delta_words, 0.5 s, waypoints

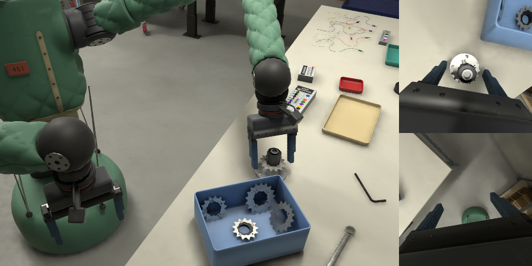R -209 607 450, 0 100 0, -88 0 -48, 110. L 186 649 677, 9 94 -33, -97 0 -24, 84. Camera 690, 0 64 77, 100 -1 0

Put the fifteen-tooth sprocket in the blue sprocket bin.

R right 0 tipaway 0 L down 1 tipaway 0 close 34
